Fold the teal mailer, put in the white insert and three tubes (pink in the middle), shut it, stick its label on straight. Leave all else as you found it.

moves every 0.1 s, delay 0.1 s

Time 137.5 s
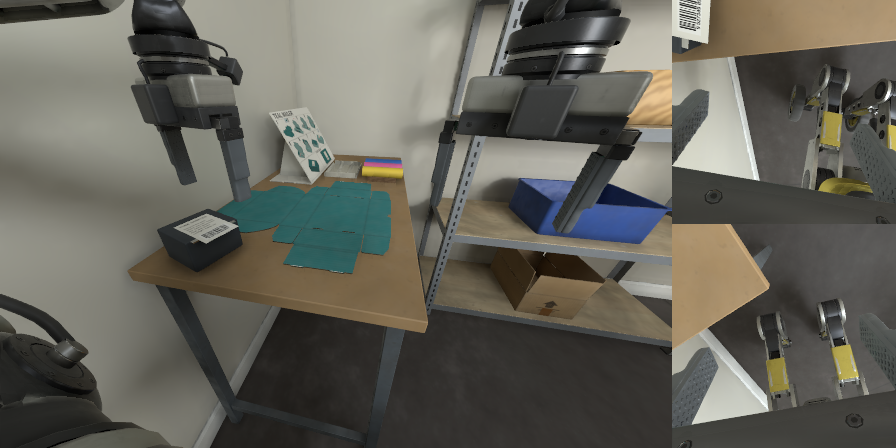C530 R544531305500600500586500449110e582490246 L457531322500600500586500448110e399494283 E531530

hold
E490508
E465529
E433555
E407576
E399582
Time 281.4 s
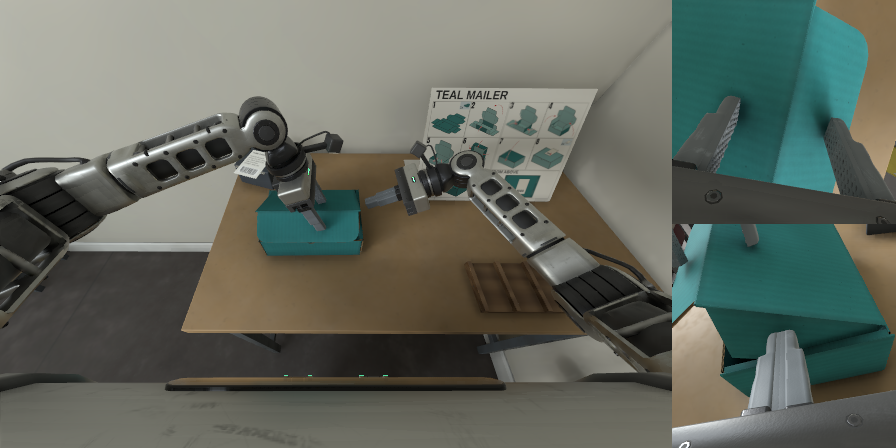C555 R517606341414551497499503600000e589578277 L492599323534594497501496400067e409556293 E500555

R485513547502500477500
R482513543501501479500
R479513537501501482500
R474514525500501487500
R468514514500501492500
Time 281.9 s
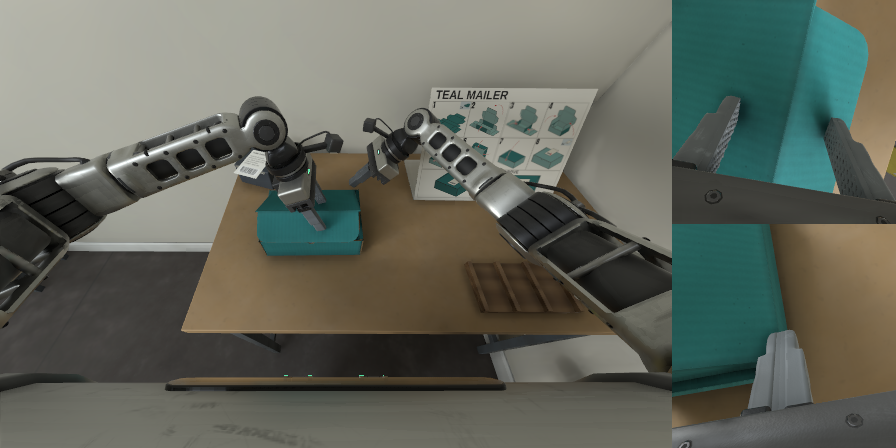C555 R507613363439579499498500600000e566565297 L492599323534594497501496400067e409556293 E500555

R463515504500501496500
R463515498
R474512492
R487507488 L500501501502500500494
R497503489 L500501503507500500500
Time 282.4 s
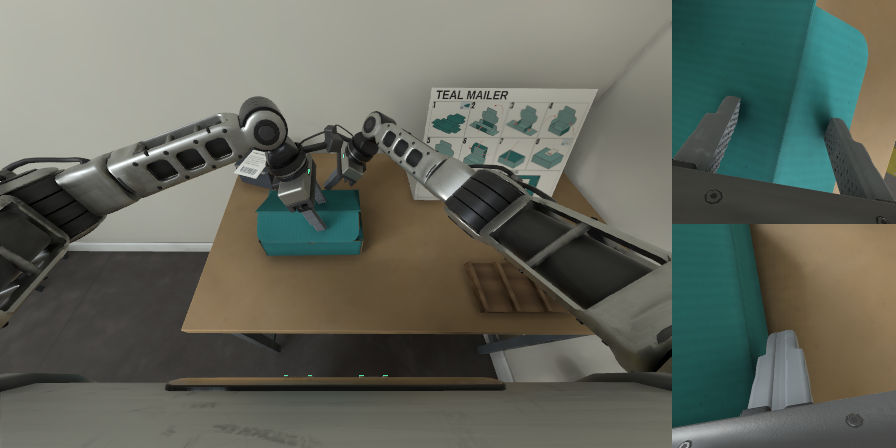C555 R491620362443582499499500600000e554565298 L492599323534594497501497400067e409556293 E500555

R500501492 L500503505512500501490
R499501494 L499504507516499501500
L500504507519499500491
L499504507519500500500
L499504508518500500490
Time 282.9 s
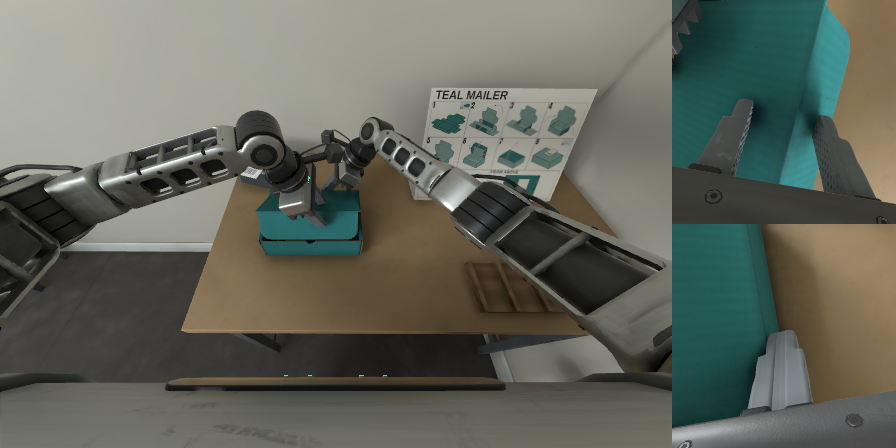C555 R491620360443582500499499600000e556567297 L492600325534592521501522402047e405557290 E500555

L499504508517500501492
L499505506515500501500
L499507504513499500500
L499511501511499500500e497507494
L500511499510500500500
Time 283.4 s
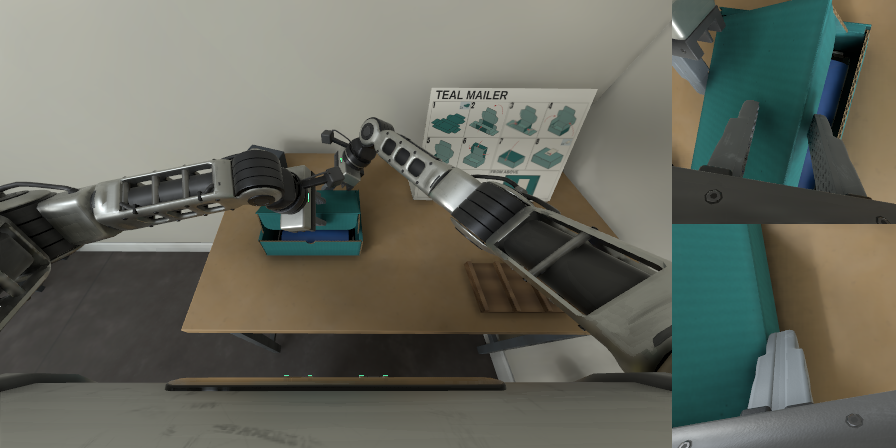C555 R491620360443582500499499600000e556567297 L492602326534583544501546411040e403561286 E500555

L500511498509500501505
L500511497
L500510496502500500497
L500507497
L500504499
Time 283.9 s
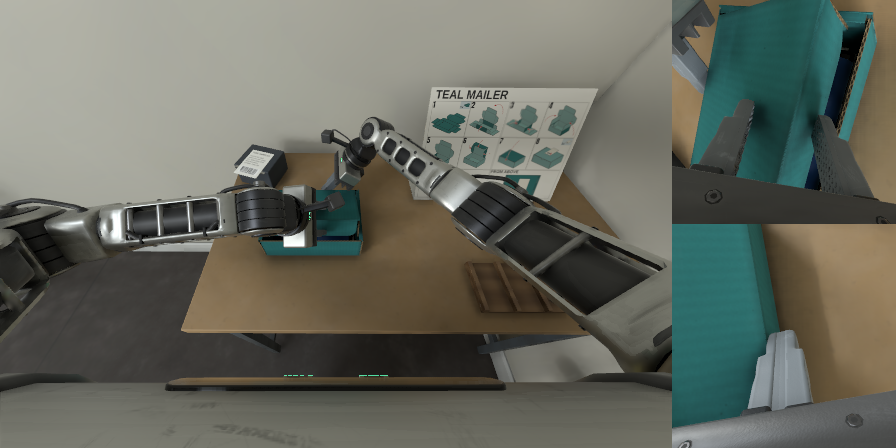C555 R491620360443582500499500600000e556567297 L492607324533579552501555416045e403564284 E500555

L500502500500500500490
hold
L500502499499500500507
hold
hold
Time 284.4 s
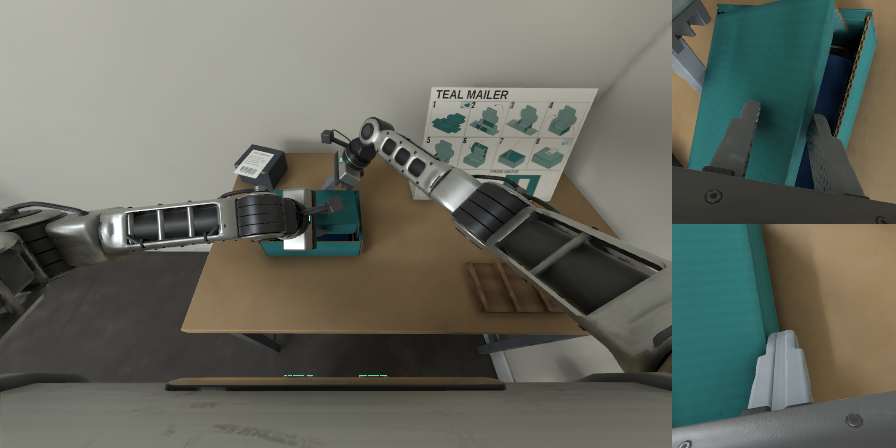C555 R491620360443582500499500600000e556567297 L492607324534579552501555416045e403564284 E500555

hold
hold
L500504499499500500504
L500507497496500500523
L500507495484500500500
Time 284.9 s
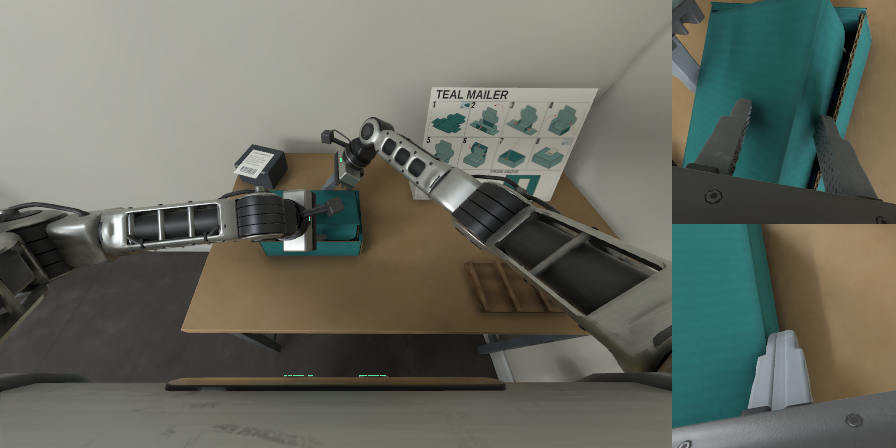C555 R491620360443582500499500600000e556567297 L492609323533580549501552415068e403564284 E500555

L501503493470500499500
L500500490463500499500
L501499490464500499500
L501505493477500499500
L501511496491500500500
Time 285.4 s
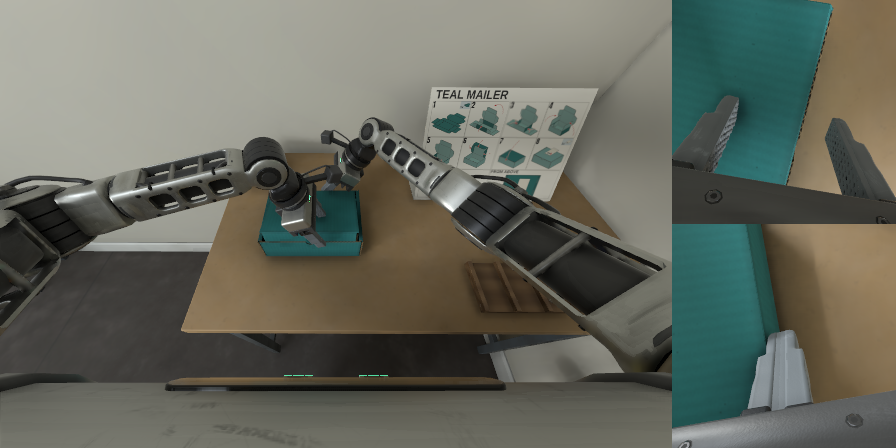C555 R491620360443582499499500600000e556567297 L492610320534594502501502400069e407559290 E500555

L501513497
L500511498
L500509499
L500507499
hold
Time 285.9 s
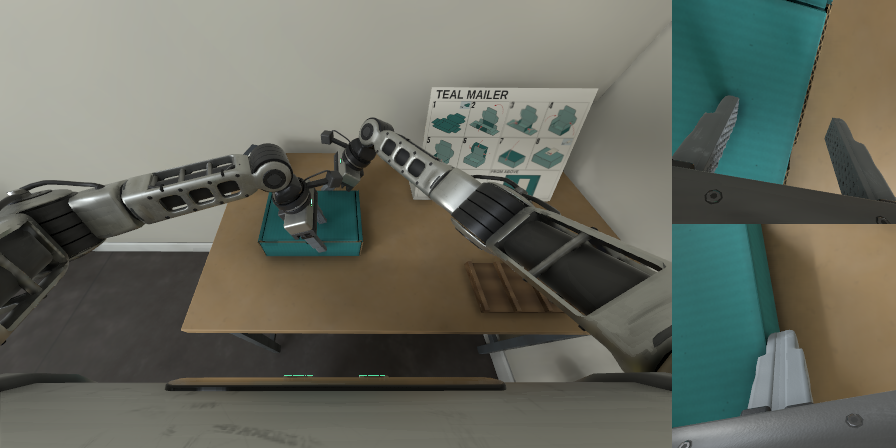C555 R491620360443582499499500600000e556567297 L492614319534594501501501400069e408561289 E500555

hold
L500502500
hold
R502498500 L499499500500500500476
R511485500500500497500 L491484503502500500500
R522471499500500493519e524488505 L482470508506500501460
R536469492500499486500 L472471516512500502478
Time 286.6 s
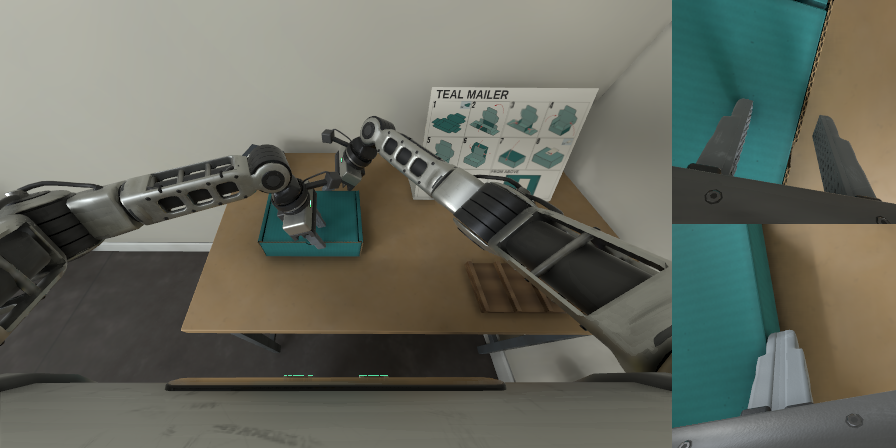C555 R494616359445584500499500600003e562565297 L490610320534594503501503400030e404558288 E500555

R546476483500499479500 L464481523517501503500
R555482477500500473500 L457490529521501504500
R556485475500500472500 L453495532524501505500
R537491483500500481500 L451497532526501505500
R514497494 L451496533526501505500
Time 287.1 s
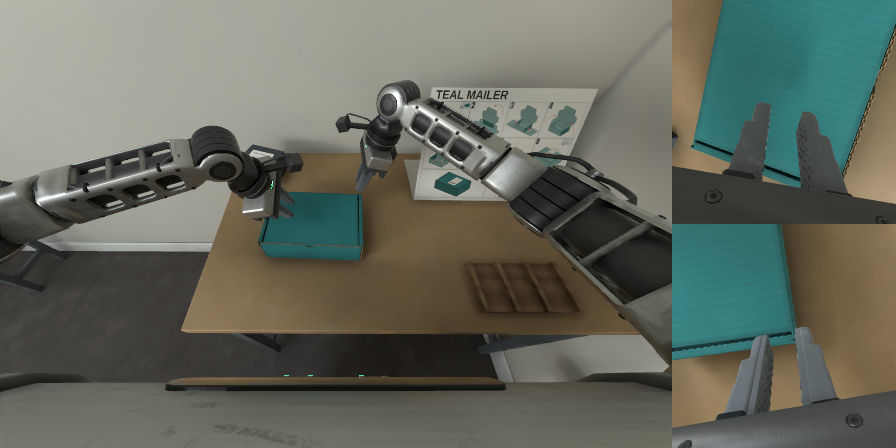C555 R519605350483599500499500600019e578558297 L468603334528589537498538408022e388552277 E500555

L451496533526500505500
L452496533526500505500
L455497530526500504500
L460499528526501502500
L469503524525501501500
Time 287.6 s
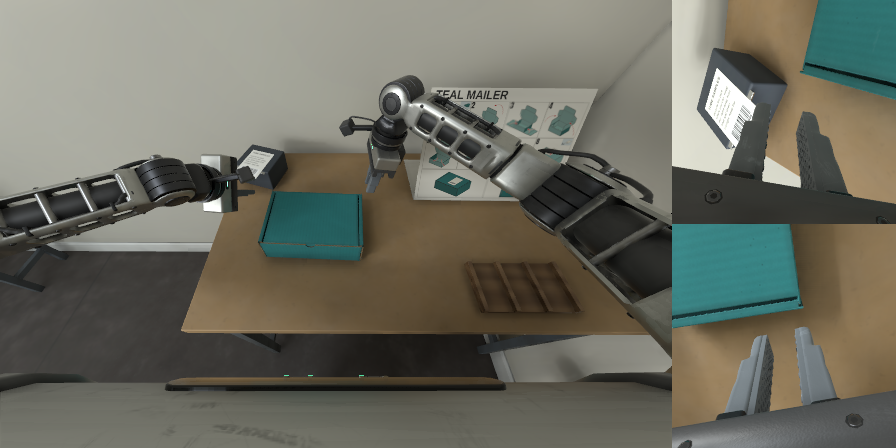C555 R521604349486599500499500600019e578558297 L444601351522564574493577436022e379551261 E500555

L477507519524502499500
L485509514521503498500
L491510510519503497500
L494509509518502497500e520547476
L494510507515502498500e527549475
